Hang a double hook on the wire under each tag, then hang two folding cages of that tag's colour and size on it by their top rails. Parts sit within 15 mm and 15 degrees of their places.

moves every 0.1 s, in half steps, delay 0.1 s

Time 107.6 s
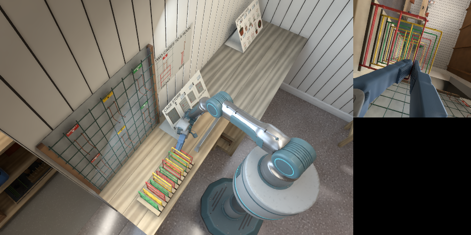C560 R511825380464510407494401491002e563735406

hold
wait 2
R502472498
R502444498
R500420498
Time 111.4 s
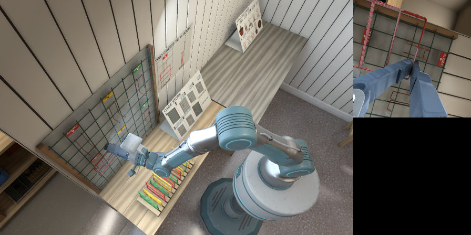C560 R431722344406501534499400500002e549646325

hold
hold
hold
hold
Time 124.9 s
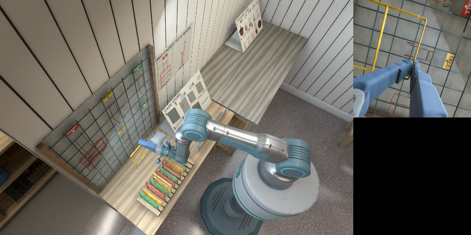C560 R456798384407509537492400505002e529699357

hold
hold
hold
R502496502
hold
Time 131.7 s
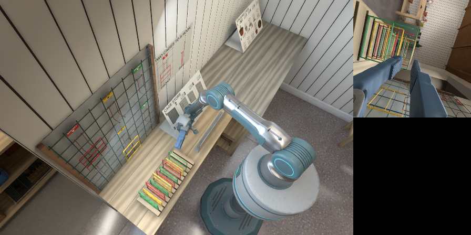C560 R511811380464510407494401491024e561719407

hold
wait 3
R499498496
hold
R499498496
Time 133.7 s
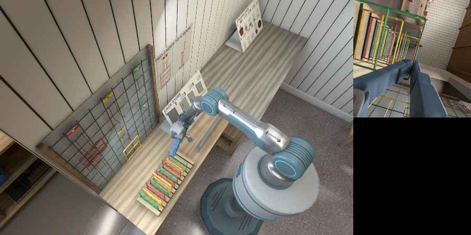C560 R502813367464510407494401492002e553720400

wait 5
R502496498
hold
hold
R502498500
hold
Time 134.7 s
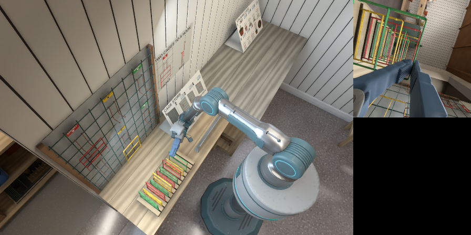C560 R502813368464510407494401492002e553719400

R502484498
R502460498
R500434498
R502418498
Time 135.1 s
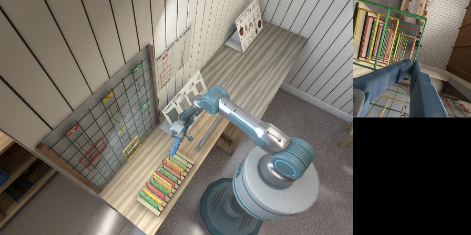C560 R502806368463510407494401491002e553713401

R501420508500506500500
R495432528500518500500
R492454545498530502500
R490476555500536502500
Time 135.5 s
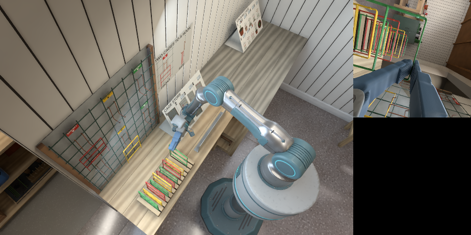C560 R501793373453510412493401492002e557699403

R489492557500540500500
R487496557500540500500
R486498554500540500500
R486498554500540502500
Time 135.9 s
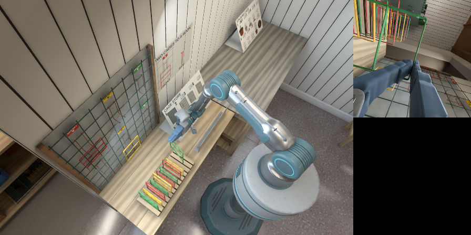C560 R499792384431510428492400494002e563696407

R486500552500542500500
R489500551500542500500
R487500548500540500500
R487500546500540502500
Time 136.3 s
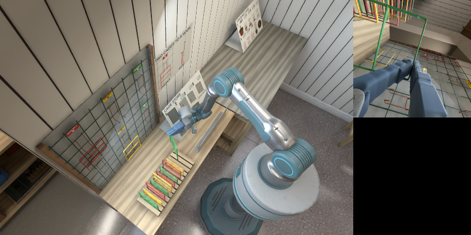C560 R496792395414509450492400497002e566695409

R485502546500540502500
R488502545500542500500
R488502543500542500500
R488502541500542500500
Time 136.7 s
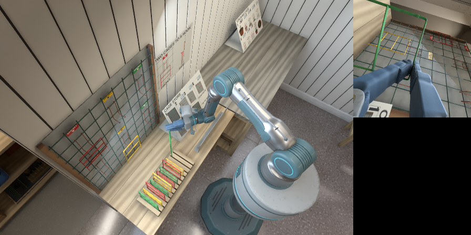C560 R493793405403508476492400499002e565694409

R487504538500540500500
R487506536500540500500
R487506536500540502500
R485506536500542502500
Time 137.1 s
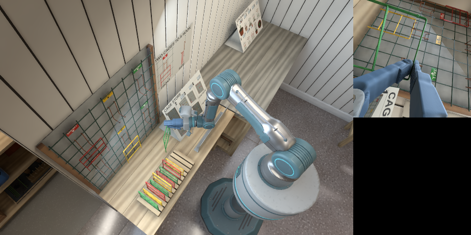C560 R490795413400508503492400502002e560695405

R483506538500542502500
R479506537500540500500
R477508534500534500500
R474506530500526500500
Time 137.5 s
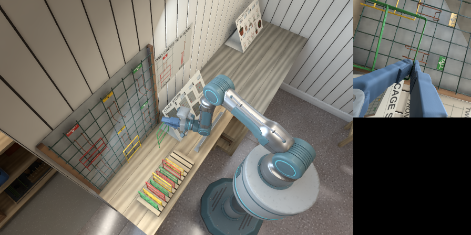C560 R486797421405507529493400503002e553698398

R480502519500518502500
R490498508
hold
hold
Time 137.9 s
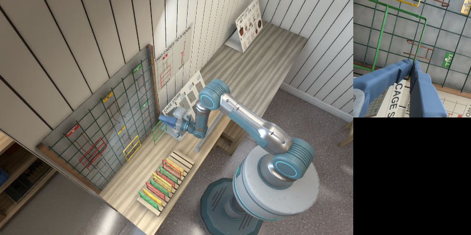C560 R484797424407507537495400504002e550699395

hold
R484498509
R468498520
R456496528
R458498529
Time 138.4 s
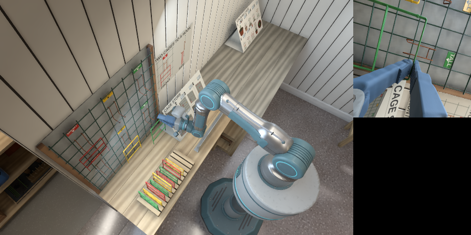C560 R479798427407506536495400504002e549700395

R465506522
R477516514
R489522506
R496524501
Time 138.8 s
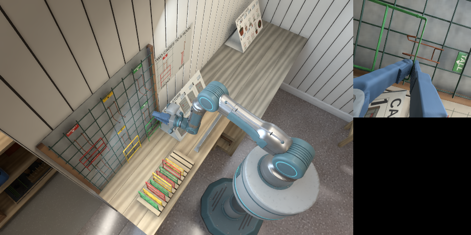C560 R473800432407506536495400504002e548704395

R498520502
R493514503
R495506503
hold
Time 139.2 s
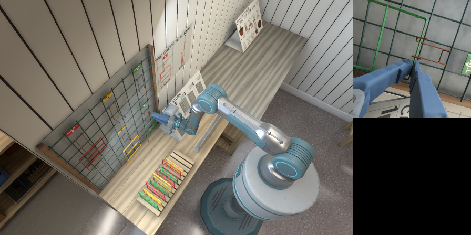C560 R471804433407506536495400504002e548708395

hold
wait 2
R500496498500500500511
R500494498
hold
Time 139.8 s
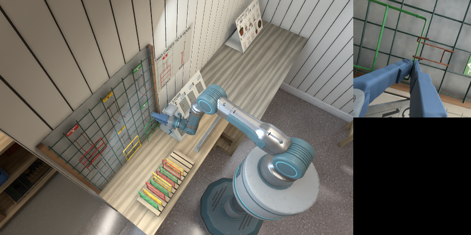C560 R471804433407507536494400504002e548707395

R502492498
hold
hold
hold
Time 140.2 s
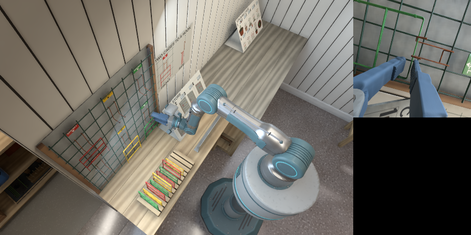C560 R471803433407507536494400504017e548707395

hold
hold
R521490484
R542480469
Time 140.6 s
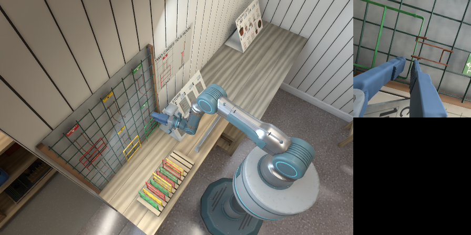C560 R472803433407507536494400504017e548706395

R556460460
R559446458500498500507
R553446453500490500500
R548460450500478500500
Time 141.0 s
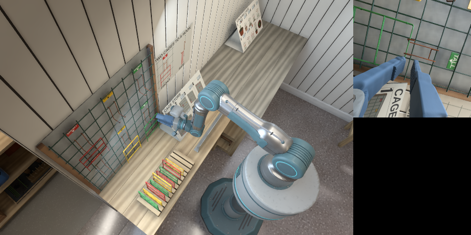C560 R482796425407507536494400504017e550695395

R538486450502468500500
R527506452502462500500
R521522451500458500500
R519522453500456500500
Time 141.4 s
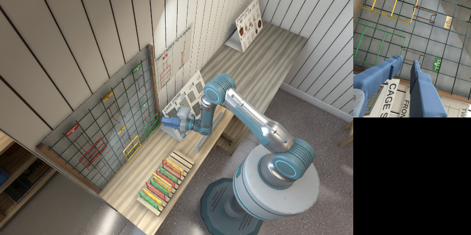C560 R489794415401508516493400502024e557695402

R521524453500456500500
R521524451500458500500
R521524451500458498500
R523524451500456498500
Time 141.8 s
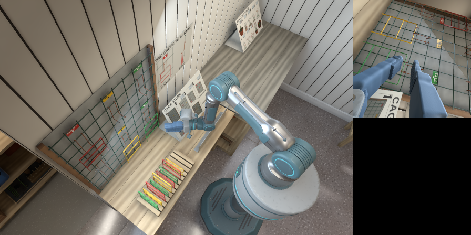C560 R493799406401508487492400500024e563700408

R523524453500456498500
R523524453500458500500
R523524451500458498500
R523522451500458498500
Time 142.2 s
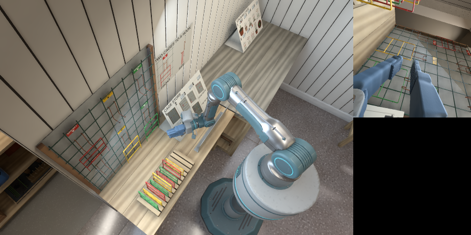C560 R497804397409508459492400498024e565706411

R525522454500458498500
R525524454500458500500
R523526453500458500500
R521526453500458500500
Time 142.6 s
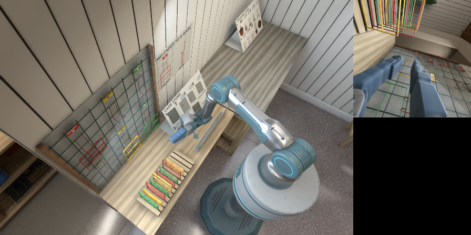C560 R502810388424509435492400495024e565713411

R519528453502458498500
R517532452502460498500
R514534456500460498500
R510536457500464500500
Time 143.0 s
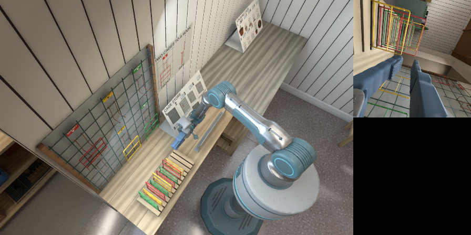C560 R505816379446510417493401493024e561722407

R505534464500470500500
R499530471500478500500
R499516484500488500500
hold
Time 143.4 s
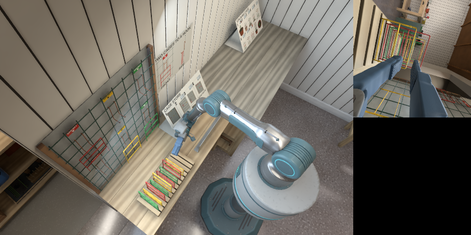C560 R506823373463510408494401492024e557731403

hold
hold
hold
R487500481
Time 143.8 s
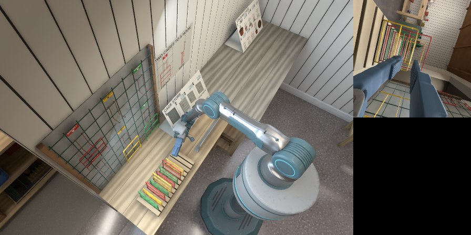C560 R506823373464510407494401492024e557731403

R476500463
R470502454
R473502458
R478502465
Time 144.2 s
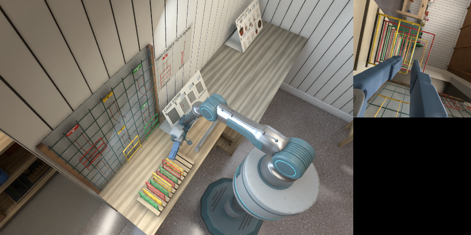C560 R500824366464510407494401492024e553731398

R481502468500500500476
R490504480
R498504491
R502502500
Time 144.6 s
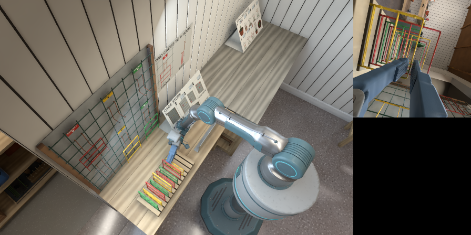C560 R498825361464510407494401492002e551732395

hold
hold
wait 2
R502472498
R502446498
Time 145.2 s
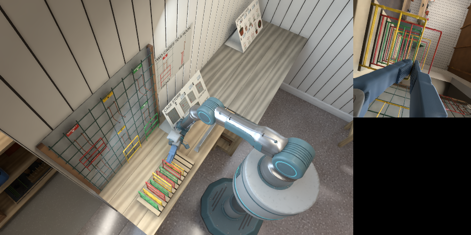C560 R498825361464510407494400492002e551731396

R500422498
R502416500502500500500
R498410512500508500500
R495408528500516500500
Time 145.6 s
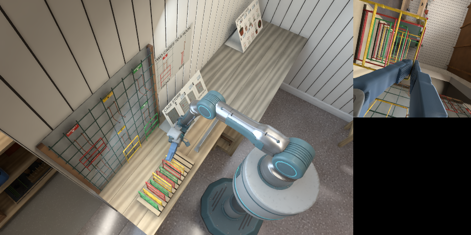C560 R498810362463511408494401491002e550713397

R492412543498526502500
R490416553499534504500
R489422559499538504500
R489420559499540504500
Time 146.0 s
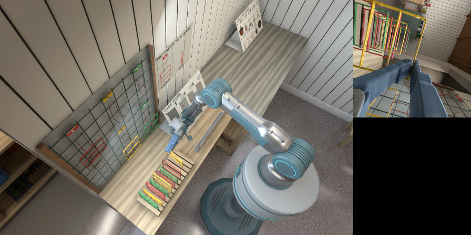C560 R496793371445510417494400492002e556696401

R486420554497540504500
R483422548499540504500
R479422539500538502500
R474422532500538502500
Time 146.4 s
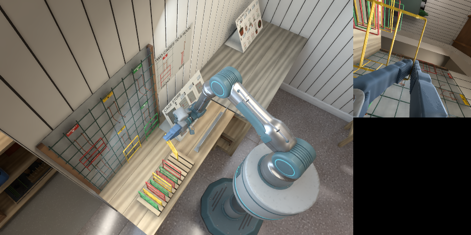C560 R493778382424508435494400494002e562681401

R469420525499540504500
R467422516499540504500
R464420508499540504500
R459420501499538504500
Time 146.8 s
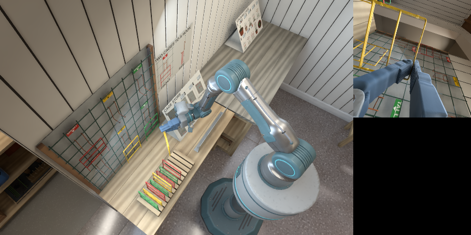C560 R486763387409506458495400496002e563665393

R456422494499538504500
R455424490499538504500
R456426486500538502500
R456428486500538502500
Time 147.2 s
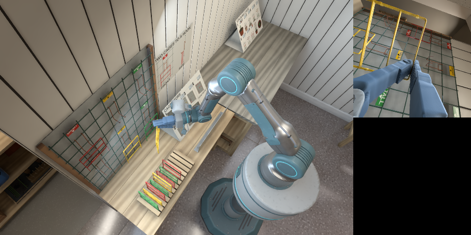C560 R477747386401504483496400498002e561652378

R458430486500536502500
R460430486499536504500
R461432489499536504500
R461434491499534504500
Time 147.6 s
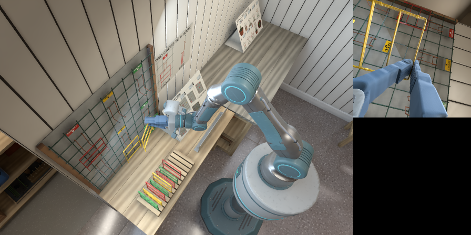C560 R468734384400502508498400499002e561642361

R460442495500534502500
R459450501500532502500
R462468507500526502500
R467482514500520502500
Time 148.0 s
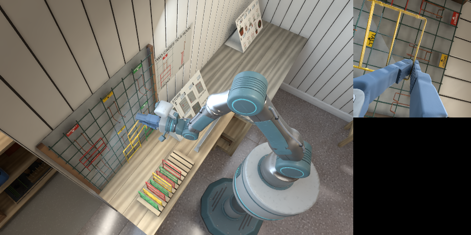C560 R460723383405501530499400500002e561637350

R481494513500512502500
hold
hold
hold
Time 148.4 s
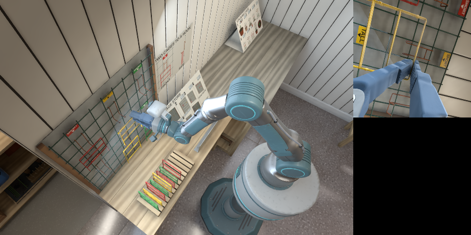C560 R456722385407500537500400500002e559638348

hold
hold
R504496503
hold
hold
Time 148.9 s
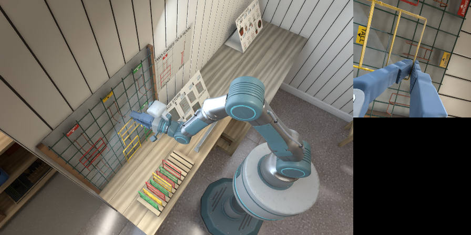C560 R456722385407500537500400500002e560638348

hold
R488496512
R471496523
R460498531
R460498531
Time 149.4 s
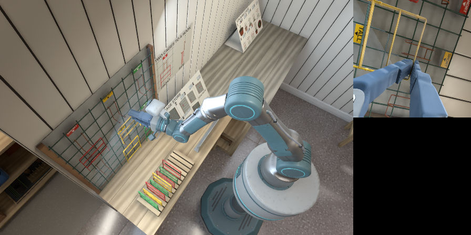C560 R452722388407500537500400500002e558640350

R469506525
R479514516
R492522509
R499522504
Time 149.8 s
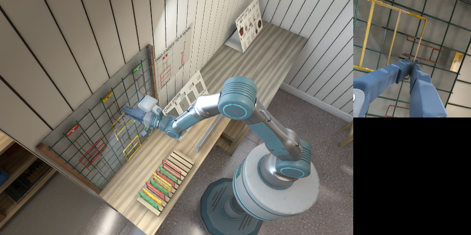C560 R445724392407500537500400500002e554645352

R499520504
R495514505
hold
R502500502
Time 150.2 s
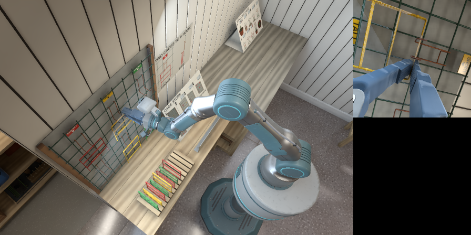C560 R444729393407500537500400500002e552648354

hold
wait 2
R502496500500500500511
R502494500
hold
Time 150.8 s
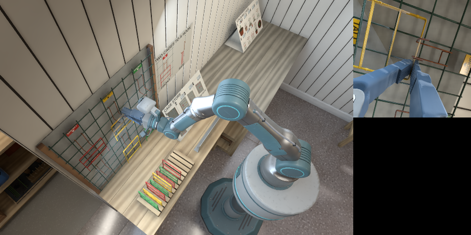C560 R444729393407500537500400500002e552648354

R504492499
hold
hold
hold
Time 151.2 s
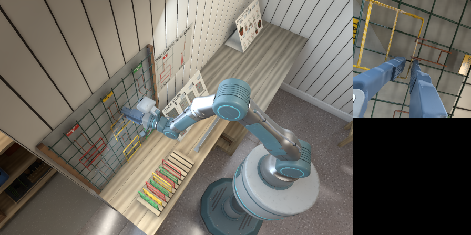C560 R444728393407500537500400500017e552647353

hold
hold
R525490486
R546482472
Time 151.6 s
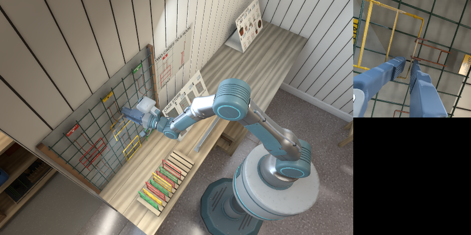C560 R444728393407500537500400500017e553646353

R567472457
R576476453500496500507
R573502457500486500500
R565532467500474498500
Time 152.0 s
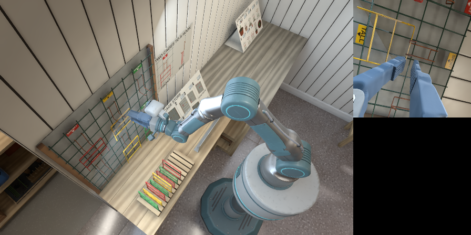C560 R457724384406500535500400500017e559639350

R552558481500466498500
R543568488500462498500
R541576487500460498500
R541574487500458498500
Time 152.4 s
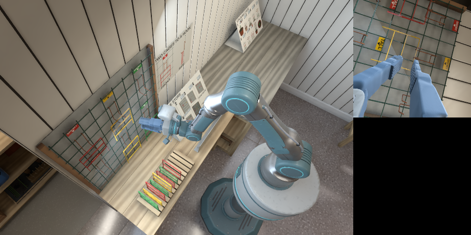C560 R467736380401502513498400499024e557646362

R543576488500458498500
R545576488500458498500
R545578486500458498500
R545576488498458498500
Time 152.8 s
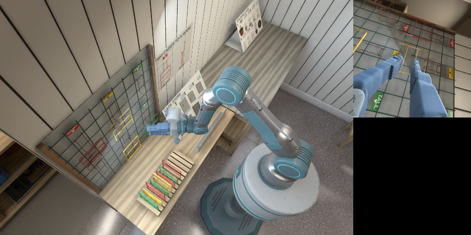C560 R475752378401504486497400498024e555658378

R545578488499458496500
R545578488501456496500
R545578488501456496500
R547578488501458496500
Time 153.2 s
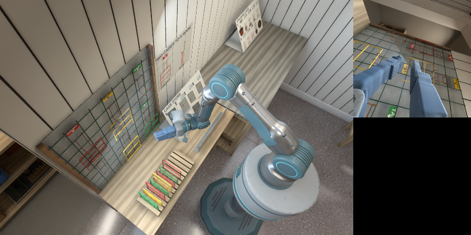C560 R483767376409505458495400497024e556673392

R547578486501460496500
R547576486501460496500
R545576486500458498500
R545576488500458498500
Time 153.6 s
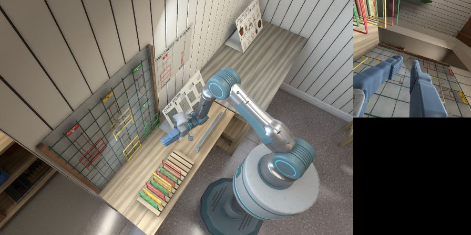C560 R492783374424508435494400495024e557689400

R541578485503458496500
R536576482503460496500
R528574479503462496500
R520570477501464496500
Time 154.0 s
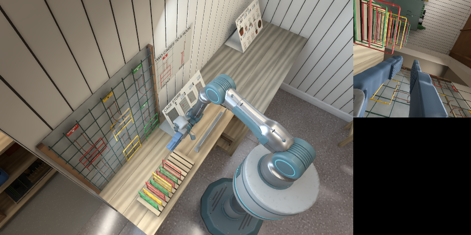C560 R500799371446509416494400493024e556706403

R510556477500470498500
R502540478500478498500
R499520486
hold
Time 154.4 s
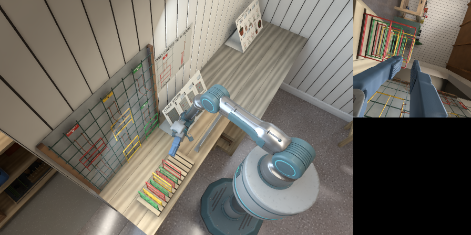C560 R502810367463510407494401492024e553717400

R502498498502500500500
hold
hold
R488498479
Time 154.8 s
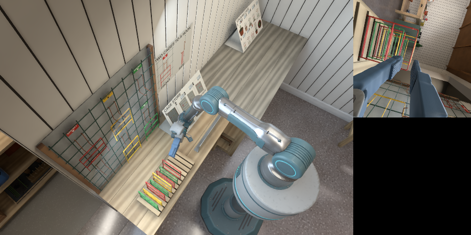C560 R502811367464511407494401491024e553717400

R475500461
R470502452
R473502458
R478502465
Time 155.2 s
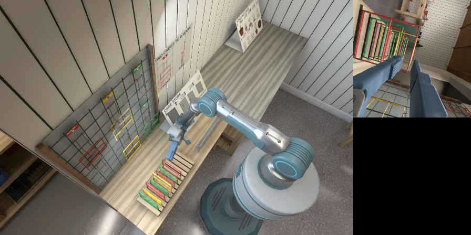C560 R497811360464511407494401491024e548717395

R481502470500502500476
R490504480
R498504491
hold
